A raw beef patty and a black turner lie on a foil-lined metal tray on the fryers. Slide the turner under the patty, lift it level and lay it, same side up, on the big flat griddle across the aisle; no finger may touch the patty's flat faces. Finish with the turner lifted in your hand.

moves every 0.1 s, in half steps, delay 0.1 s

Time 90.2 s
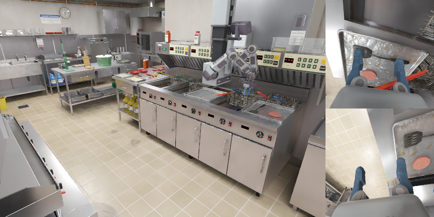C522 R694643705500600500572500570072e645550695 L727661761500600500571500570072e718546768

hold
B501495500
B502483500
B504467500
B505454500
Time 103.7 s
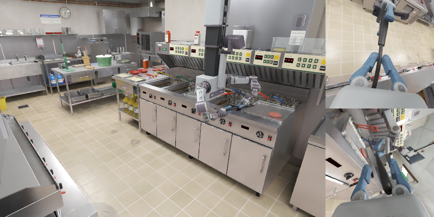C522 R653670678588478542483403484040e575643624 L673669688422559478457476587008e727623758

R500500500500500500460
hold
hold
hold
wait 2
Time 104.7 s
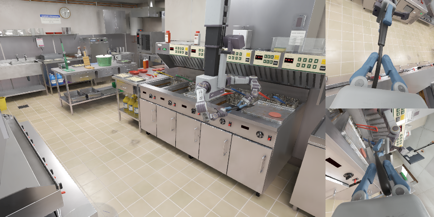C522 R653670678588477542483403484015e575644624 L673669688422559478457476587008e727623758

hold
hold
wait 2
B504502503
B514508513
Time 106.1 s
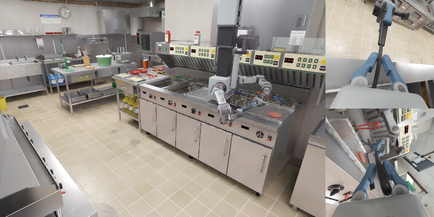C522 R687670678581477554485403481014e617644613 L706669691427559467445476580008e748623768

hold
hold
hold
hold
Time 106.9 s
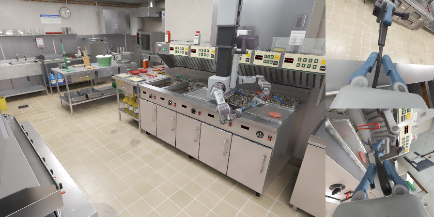C522 R685670678581477554485403481014e617644613 L704669691426559468445476580012e748623768

hold
hold
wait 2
R501506498 L506494502
R503524495 L520480509501500498500
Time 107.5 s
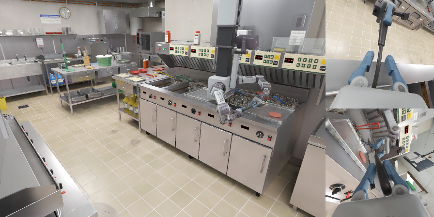C522 R685670678581477554485403481014e617644613 L704669691426559468445476580026e748623768

R512538489500498500500 L544478521501498491500
R530544477496496502500 L575498540505494479500
R548536465491492506500 L598524551509490470500
R561518455487488508500 L613544559513486460500
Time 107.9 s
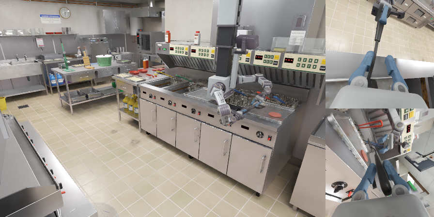C522 R688676676580478555486403482014e618646614 L712667695431564467442478579026e747620771

R570502449485484511500 L619554560515484454500
R573494444485484511500 L624558559515482447500
R575490445485484511500 L627560559517482441500
R575488445485484511500 L627560556519482438500e496496519
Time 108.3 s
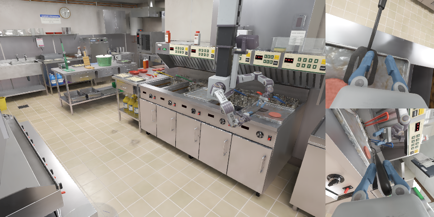C522 R699677668576488564493401489014e623640613 L732676704453582467431489572026e746616777

R573486444483484510500 L625558555520480436500
R573486444483484510500 L623558554521478434500
R573488444483484510500 L622554556518478435500
R575488445485484511500 L617546559518480439500
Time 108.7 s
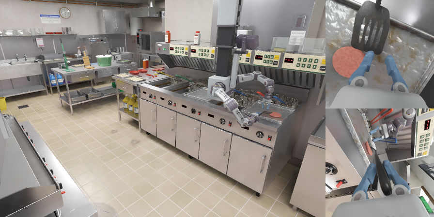C522 R711675659569499572500400498014e630634613 L752685713487595473423508563026e745616780

R575488445485486511500 L611538565516484445500
R571488447485486511500 L603530569513486453500
R562490453486488510500 L593524567512488462500
R551492462490490508500 L574518559509490470500
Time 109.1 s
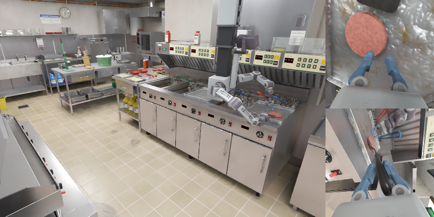C522 R723673650561510578506401508014e638633615 L770692723518597481422526557026e745617783

R535494473492492504500 L554512545508492479500
R520498485496496502500 L531506526505496486500
hold
L505500503
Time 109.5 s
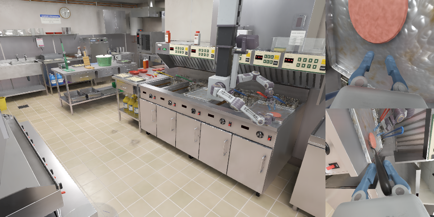C522 R729672646558515580509401513014e644635619 L778693730529595486423532555026e744618786

hold
hold
L510506492496500492474
L522512486492498487500
L532518478488498479500
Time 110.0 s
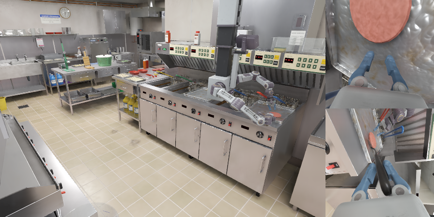C522 R729672645558515580509401513014e645635619 L779694730532594485424535555026e744618787

R500502500 L537520475487498474500
R501512503503502502500 L535518473487498474500
R502524508505502506500 L530514477489498478500
R503530514509504508500 L520508485
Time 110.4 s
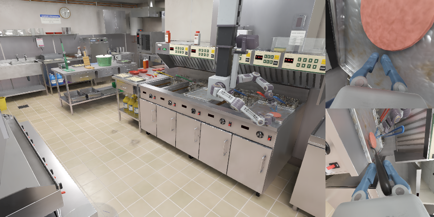C522 R729673646558515580510401512014e645635619 L785697726544587479429548551000e744620786

R506530519510502507500
R510526521508502503500
R513522524504502501500
R517518524504502498500
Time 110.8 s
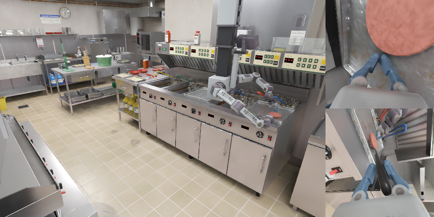C522 R730678649559512580512401506014e646640621 L787698725548585477431552550000e744621785

R519520525504500498500
R521522526505500496500
R519526528506500495500
R523528530508500496500
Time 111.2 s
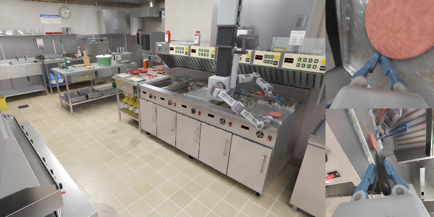C522 R733681653559508580510401502014e648645624 L787698725548585477431552550000e744621785

R523526533508500496500
R525522537505500496500 L500500500
R529518539504500498500
R529514539504500498500
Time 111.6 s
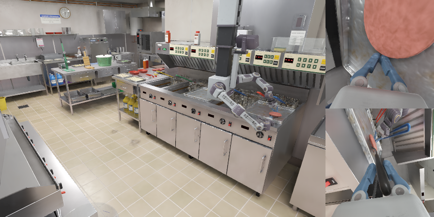C522 R737685658559502581507400498014e652653630 L787698725548585477431552550000e744621785

R529512539
R529510539501500498500
R528508537
R518506523500502500500
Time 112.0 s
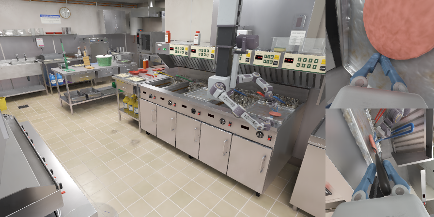C522 R742687665559499581505400495014e656656637 L787698725548585477431552550000e744621785

R509504511
hold
hold
R499498497505500496500 L502492508
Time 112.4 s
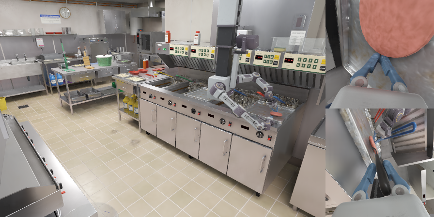C522 R743687667559499580505400495014e657658640 L787698725548585477431552550000e744621785

R494498491510500492500 L500486514
R484496484516502487500 L497484515502500501500
R473494479519504486500 L490484508503500502500
R454488471514508487500 L482490497505500506500
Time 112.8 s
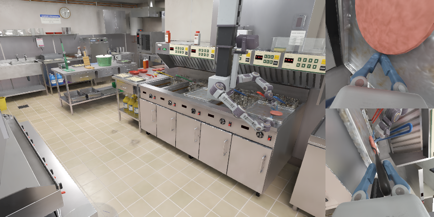C522 R742687665559492580501401490014e657660641 L787696727547585478431552550000e744621787

R436482463507510493500 L475494487507500507500
R419478456505514496500 L465496476510500510500e512498465
R408476451504514498500 L458500466514500512500e514492449
R403474450504516498500 L451500459514500515500e516494438
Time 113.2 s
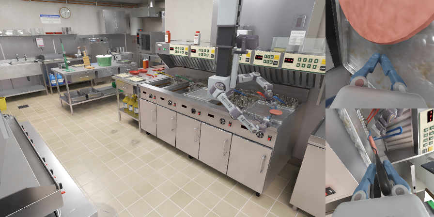C522 R732685659565487575497401486014e648659632 L782695724544588481429547552000e744620785

R406472447504518498500 L444498454516500516500e515486430
R412468441504524498500 L438492452514500515500
R422468434502532497500 L432486450512500511500
R436466427502540497500 L428472450
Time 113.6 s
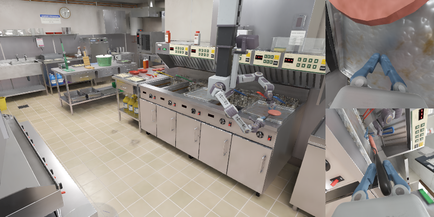C522 R717680650573486567495401485014e634650619 L773694717536593488425536556000e747618775

R450466421502544497500 L423458449500500500500e497456442
R468466420502548497500 L419444451495500497500e488434443
R480466420502550497500 L418436453493500493500e479416442
R488468423501552496500 L417432455491500492500e470410438
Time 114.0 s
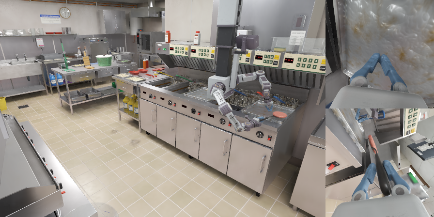C522 R709675637588486545491401487014e620643613 L760687709536592488425536556000e747612765

R488472426501552496500 L417430455490500490500e463410438
R487474430499552497500 L418432457490500490500e453410438
R487474435501550498500 L424436459490500490500e451420444
R483476440501550498500 L432444465491500492500e452436450
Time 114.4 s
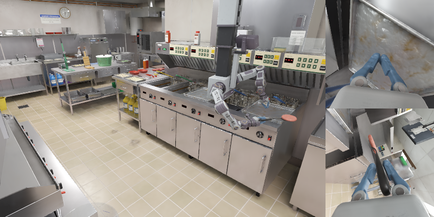C522 R707671625598486517487401491014e612640612 L747675701542589483428544554000e741597755

R480476445501550496500 L443454470493500493500e455446459
R478480448501552496500 L458464476e460456470
R475480451499552497500 L470474484497500498500e466464479
R473482455499552497500 L484484489
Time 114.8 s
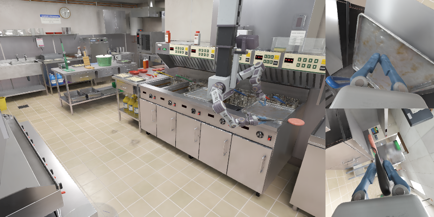C522 R704667615598486488485401495014e607639612 L738668696545587480430549552000e734587747

R469482457499552497500
R467484460499552497500
R467486463498550496500e508538510 L500500500
R466488464498550496500e509550516
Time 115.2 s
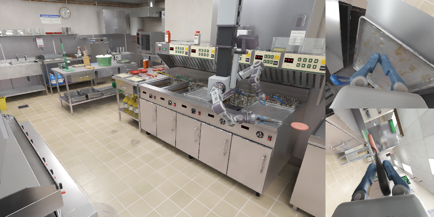C522 R699665608590486459484401499014e606641613 L736667695545587479430549551000e731584746

R465488466498550496500e507562522
R464488468499550497500e498580535
R464488470499550497500e490596549
R466490472499546497500e489600558
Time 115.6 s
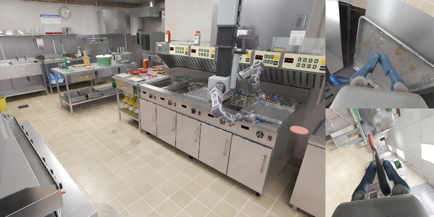C522 R693663603575486435485401504014e607650616 L736667695545587479430549551000e731584746

R468492473497540498500e491592562
R474494477497532498500e496574555
R478494482497524498500e499554543
Re501532527
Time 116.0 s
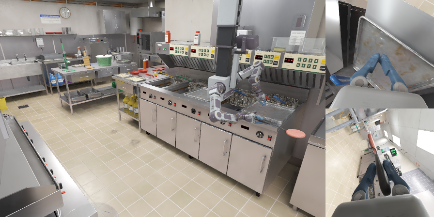C522 R689661599559486420486401507014e606665625 L736667695545587479430549551000e731584746

R493498495
R498498499498502499500
hold
R500498500497500498500
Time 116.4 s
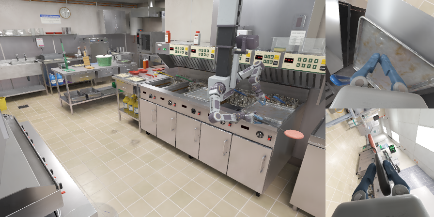C522 R687661598555486418486401508014e606668628 L736667695545587479430549551000e731584746

hold
hold
hold
B500499499
R500498500497500498500 B499496498
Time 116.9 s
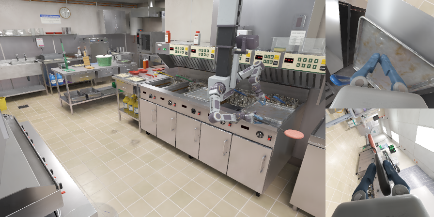C522 R687661598555485418486401508014e606668628 L736667695545587479430549551000e731584746

B499492496
B499487493
B499483491
R499498497 B499478489
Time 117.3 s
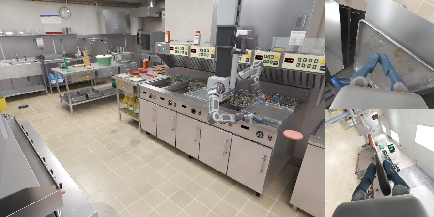C522 R684661595554485417486401509014e602669626 L734667692545587479430549552000e729584742

B498474486
B497470484
B497467482
B497463480
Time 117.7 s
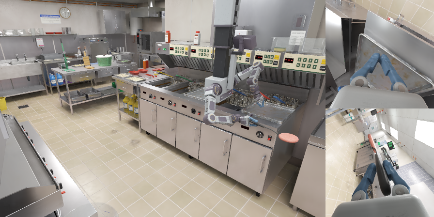C522 R671661585551485415486401509014e591669620 L725667680544587477432549555000e722584731

B497459478
B496455476
B496451474
B495448472
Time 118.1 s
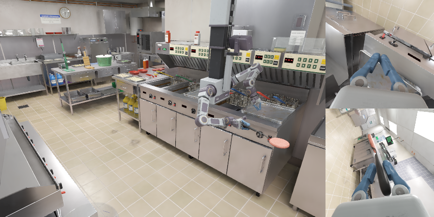C522 R650661571545485412487401510014e572669611 L710667662543587474436549559000e711584713

B495445471
B495443469
B495440468
B494437466
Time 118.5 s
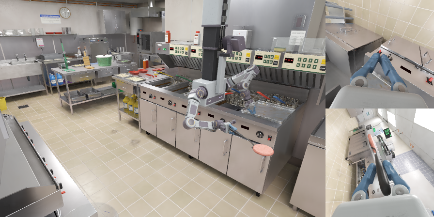C522 R620661554537485408488401511014e546669600 L687667639540587470442549565000e693584689

B493434465
B493433464
B493431463
B493429462
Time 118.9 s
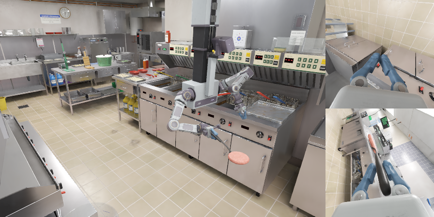C522 R582661537527485405489401513014e514669590 L658667615537587466449549570000e669584664

B493427461
B493426460
B493426460
B493425460
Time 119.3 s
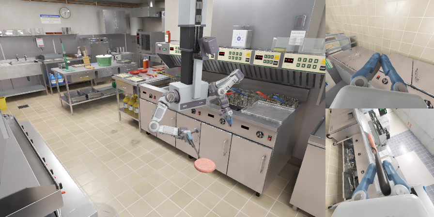C522 R538661522516485402490401514014e476669584 L623667591533587462457549576000e639584638

B492425460
B492424459
B492424459
B493425460
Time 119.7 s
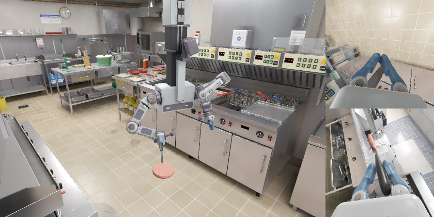C522 R491661513504485401492401515014e437668582 L584667570528587459467549581000e606584616

B493426460
B493426461
B492427461
B493429462
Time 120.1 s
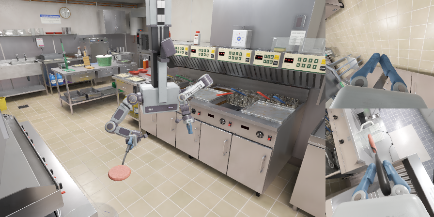C522 R444661509492485401494401516014e398668584 L542667555523587455477549584000e570584598

B493430462
B493432463
B494434465
B494437466
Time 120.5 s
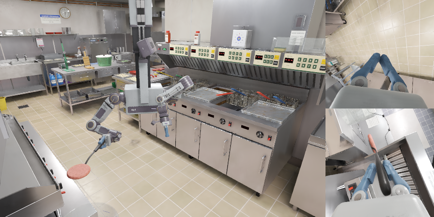C522 R398661511481485403496401516014e362668591 L502667546517587453487549586000e534584585

B494439467
B495441469
B495444470
B495448472
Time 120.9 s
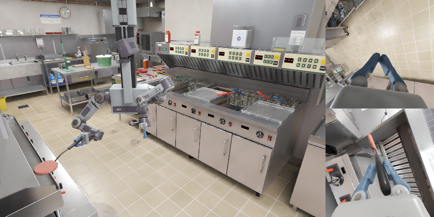C522 R360661517471485405497401517014e332668600 L466667541513587452495549587000e502584577

B496451474
B496454476
B496457477
B497461479
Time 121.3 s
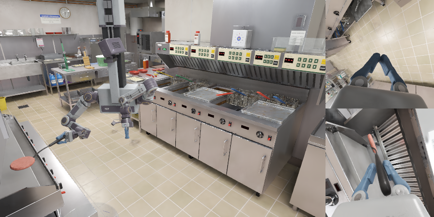C522 R329661525464485408499401517014e307668609 L437667540509587451502549587000e475584573

B498466481
B498470483
B498473486
B498477488
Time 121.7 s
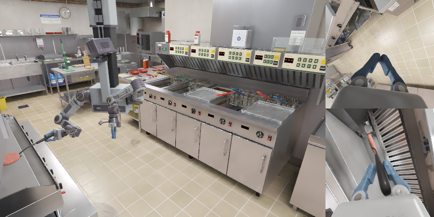C522 R307661532459485410500401517014e291668617 L416667541506587450507549587000e456584571

B498482490
B499486493
B500490495
B500495497
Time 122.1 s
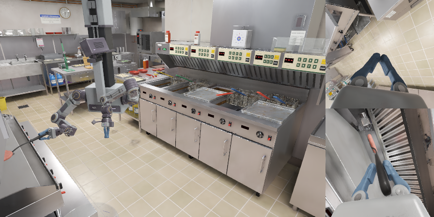C522 R296661536456485412500401517014e282668622 L405667542504587450510549587000e446584571

hold
hold
hold
hold
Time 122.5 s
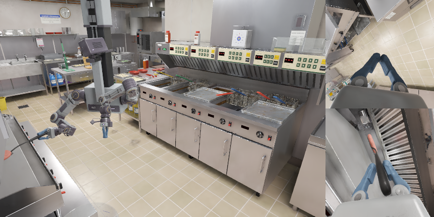C522 R294661537455485412500401517014e281668623 L403667542504587450510549586000e444584571

hold
hold
R490512483500500500500e501502503
R477528467503500499500e503504502
R463548448507500497500e502502497
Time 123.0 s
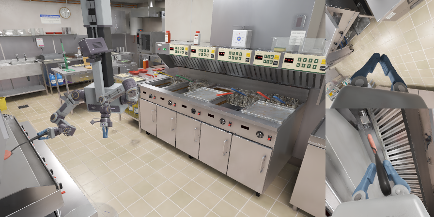C522 R294662536455485412500401517014e281669623 L403667542504587450510549586000e444584571

R455560435509500494500e499494484
R448568427510500492500
R445566425512502494500
R452552433515502493500
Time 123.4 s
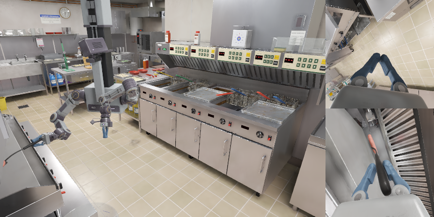C522 R288670526456491411497401512014e281668621 L403667542504587450510549586000e444584571

R461532444518502491500
R471508458520500489500
R478490468521500488500
R486476481520500489500
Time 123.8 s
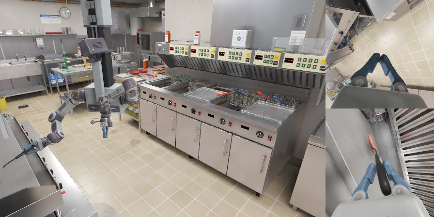C522 R281677516455504411492400500014e280665617 L403667542504587450510549586000e444584571

R496468492517500493500
R501466503513500495500
R503468509513500495500e474466506
R506470516511500495500e473462508
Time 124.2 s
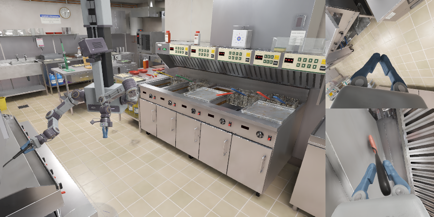C522 R279673514455516412486402489014e276661617 L403667542504587450510549586000e444584571

R508472523511500495500
R515478535507500497500
R521482546504500498500
R527486553504500498500
